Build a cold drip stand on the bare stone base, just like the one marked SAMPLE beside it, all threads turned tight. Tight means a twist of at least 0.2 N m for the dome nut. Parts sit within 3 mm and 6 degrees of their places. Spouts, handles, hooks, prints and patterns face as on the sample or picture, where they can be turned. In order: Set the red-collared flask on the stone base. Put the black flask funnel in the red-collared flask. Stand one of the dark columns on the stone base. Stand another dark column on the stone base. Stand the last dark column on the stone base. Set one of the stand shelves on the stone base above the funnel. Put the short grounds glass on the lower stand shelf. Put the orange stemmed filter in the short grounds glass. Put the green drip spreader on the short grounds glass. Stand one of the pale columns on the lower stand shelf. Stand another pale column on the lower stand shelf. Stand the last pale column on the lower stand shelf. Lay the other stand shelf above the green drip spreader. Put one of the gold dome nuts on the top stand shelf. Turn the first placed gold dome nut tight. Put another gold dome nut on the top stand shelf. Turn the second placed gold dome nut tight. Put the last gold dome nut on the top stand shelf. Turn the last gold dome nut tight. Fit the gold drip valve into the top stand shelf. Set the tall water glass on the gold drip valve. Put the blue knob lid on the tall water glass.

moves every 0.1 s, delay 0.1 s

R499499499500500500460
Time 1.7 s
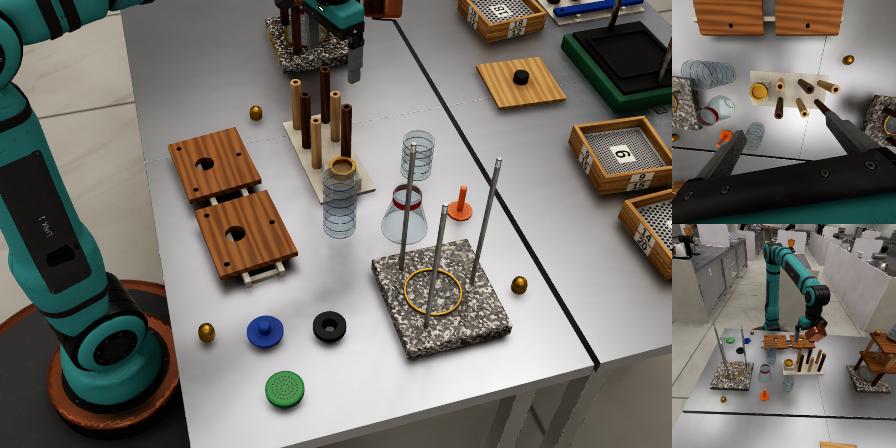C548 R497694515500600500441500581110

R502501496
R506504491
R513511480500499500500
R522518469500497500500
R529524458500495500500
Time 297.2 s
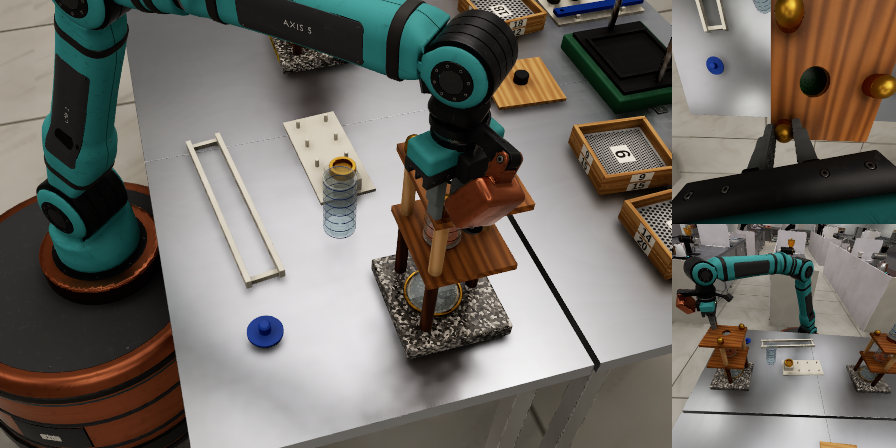C548 R533677413500600500586500551023

R499498500500573500500
R499498500500573500500
R499498500500569500500
R499498500500564500500
R499498500500558500500
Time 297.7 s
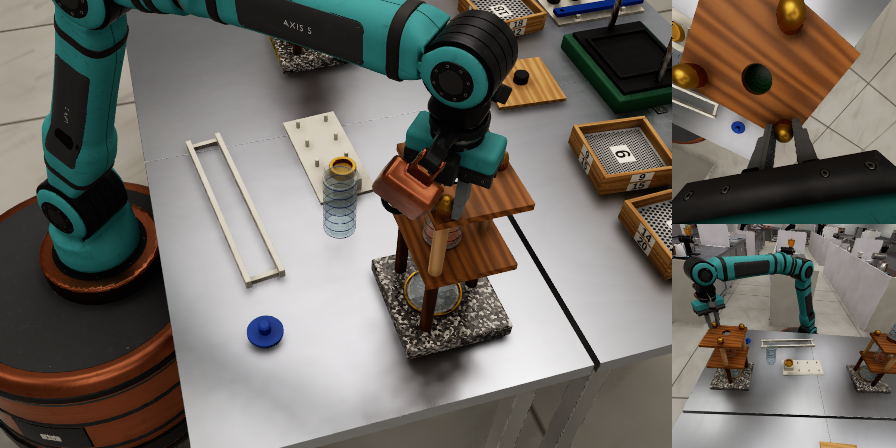C548 R533677413500600500584500446024

R499499500500553500500
R499499500500546500500
R499499500500539499500
R499499500500530499500
R499498500500522500500
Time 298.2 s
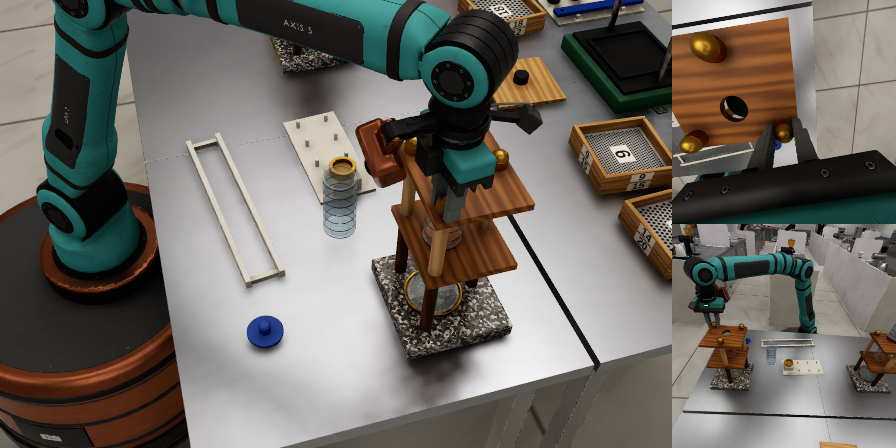C548 R533677413500600500532500405024

R498498500500513500500
hold
hold
hold
hold
R498498500500501500513
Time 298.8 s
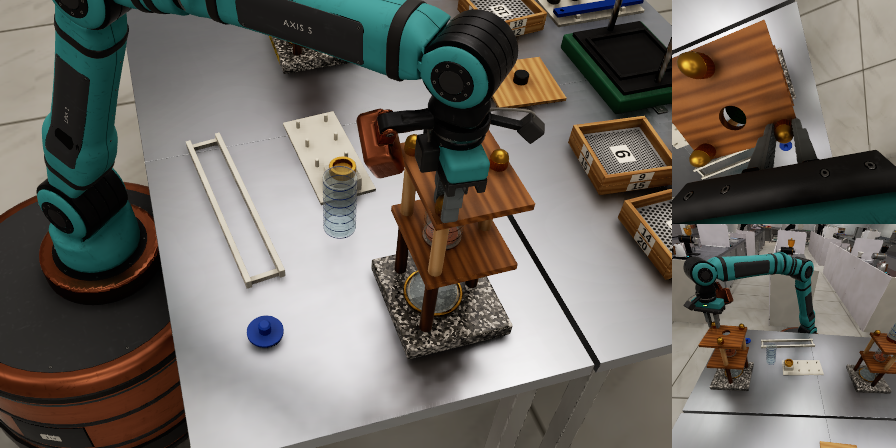C548 R533677413500600500517500402023

hold
hold
hold
R499495501
R499488501
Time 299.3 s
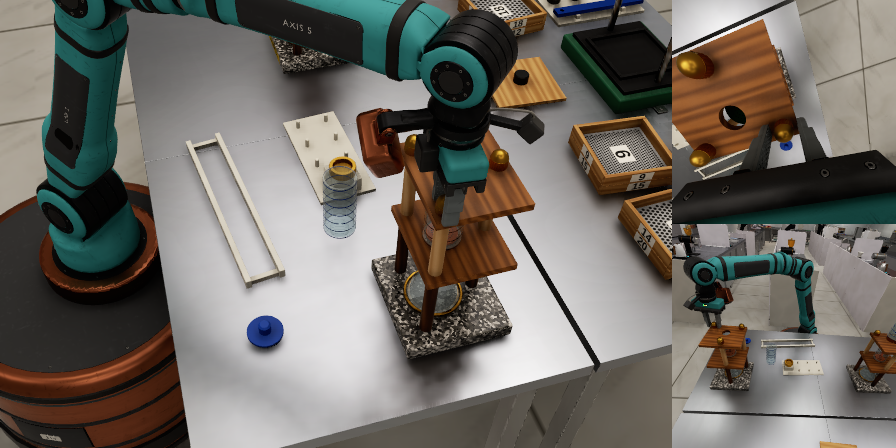C548 R533677413500600500517500401036

R498476502
R497464503
R494459513500500500530
R488461528500499500500
R482471545
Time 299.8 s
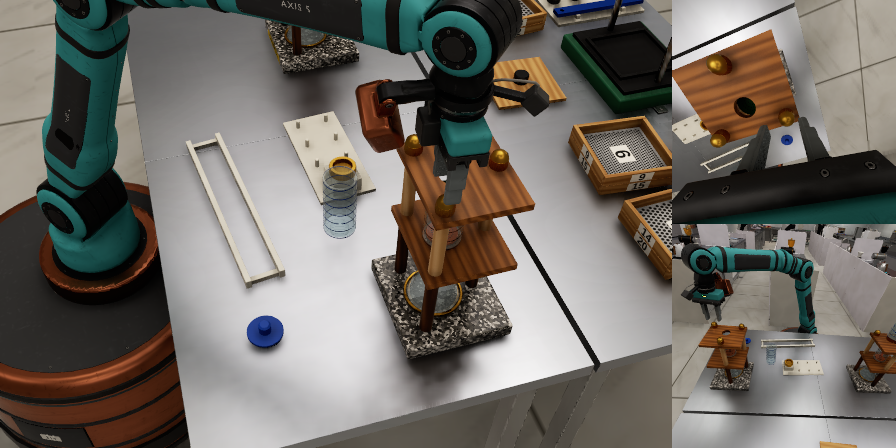C548 R533666415500600500517500401051

R476481557
R473491563500499500500
R473499566500498500500
R473504567
R473508567500498500500
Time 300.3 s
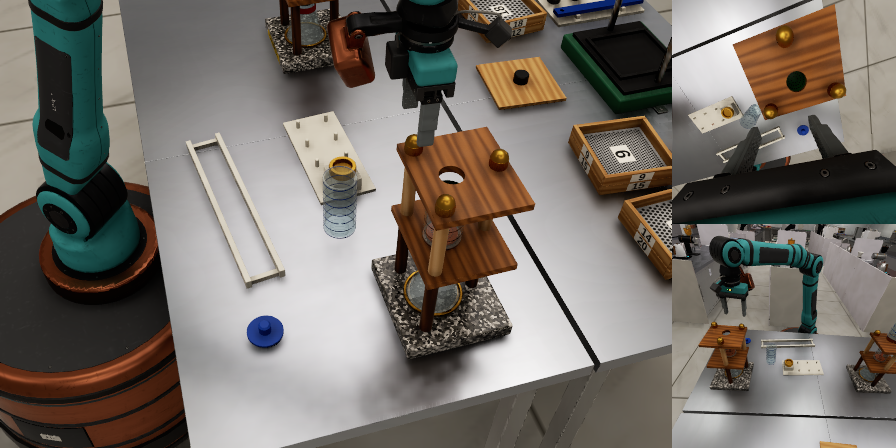C548 R524661438500600499518499402066

R472510566
R472511566501498500500
R473513565501498499500
R474517565501498500500
R475524563501498500500
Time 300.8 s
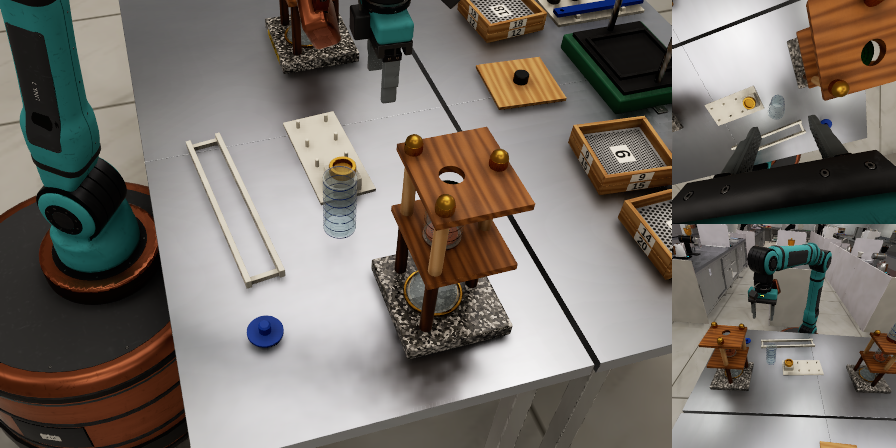C548 R513666466500600499521499402066

R476531560501498500500
R477539554
R479547548500498500500
R483554540500498500500
R486560532
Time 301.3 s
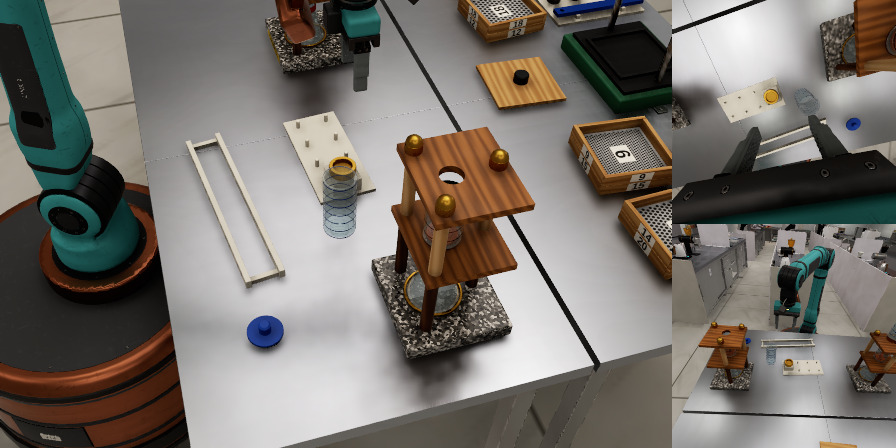C548 R505681489500600499523499403066

R490565524501498500500
R492567516501498500500
R495569510
R497568505500498500500
R498564502
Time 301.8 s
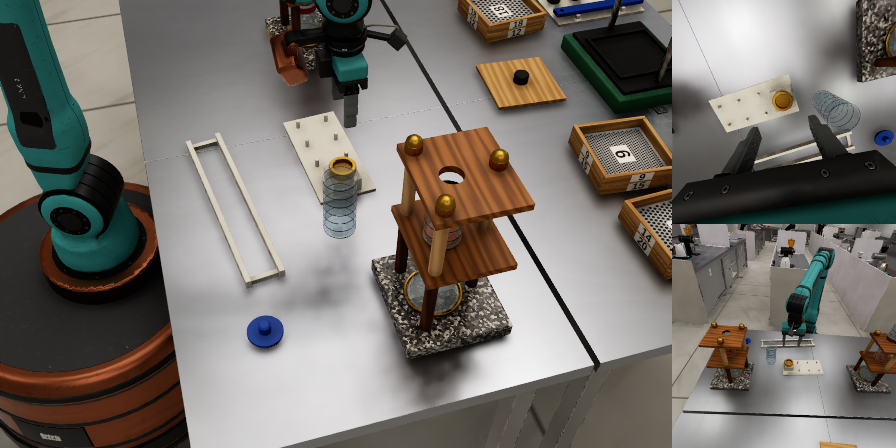C548 R502708497500600500526500403066

R498556501
R498545500
R498532500
R499519500
R499509500
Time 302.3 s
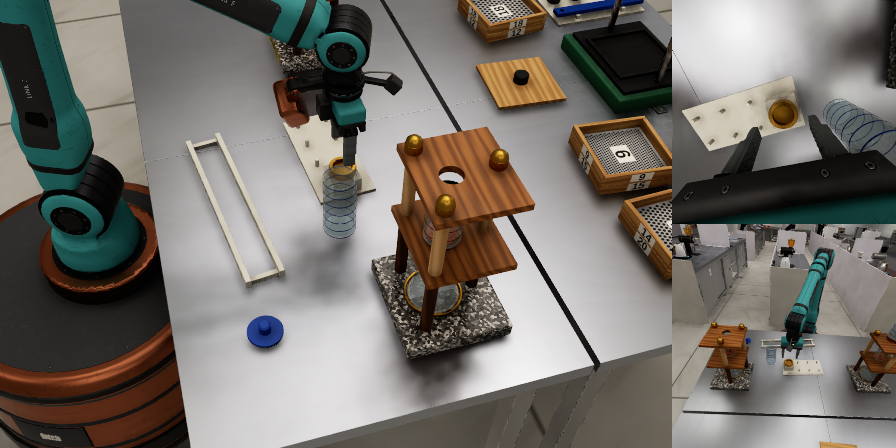C548 R501728497500600500527500404066

hold
hold
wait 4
R499506501
R499513501
R499521501
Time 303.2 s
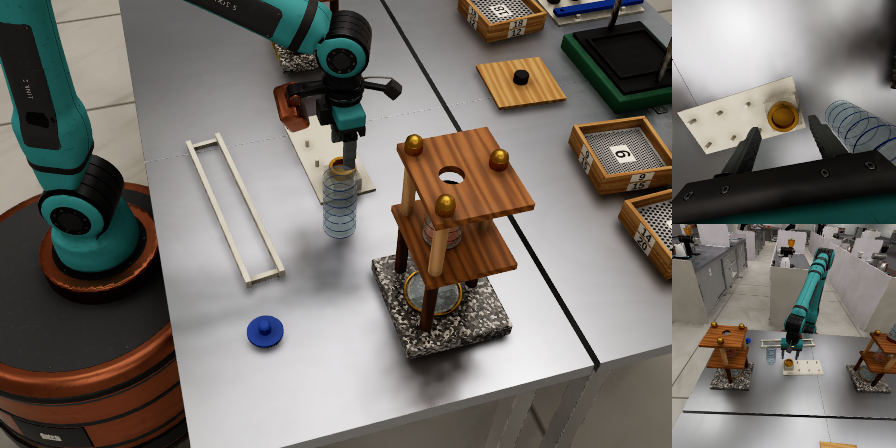C548 R501731497500600500527500404066

R499525501
R499522501501500500500
R499517500
hold
R498504500
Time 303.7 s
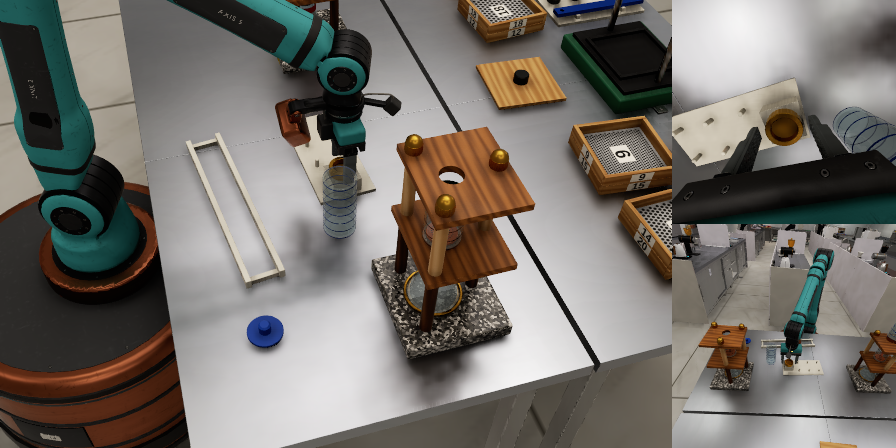C548 R502740497500600500527500404066

hold
hold
hold
R499498500500500499471
hold
